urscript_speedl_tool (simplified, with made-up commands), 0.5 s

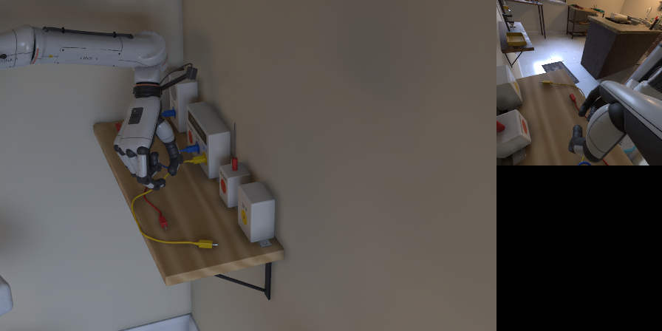R -168 1002 1578, 37 93 -6, -49 14 -86, 11, tips 24 44 155, 25 90 157, 9 61 105, -14 57 93, -31 55 85. Base. Camera 1050, 1 52 85, 100 -1 0

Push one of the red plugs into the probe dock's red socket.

speedl(in_tool([0.015, 0.076, 0.013, -0.42, 0.07, 0.58]), a=5)
rq_move(236)
set_thumb([0.000, 0.000, 0.000])
set_index([0.000, 0.000, 0.000])
set_middle([0.000, 0.000, 0.000])
set_ring([0.000, 0.000, 0.000])
set_little([0.000, 0.000, 0.000])
set_base([0.000, 0.000, 0.000])
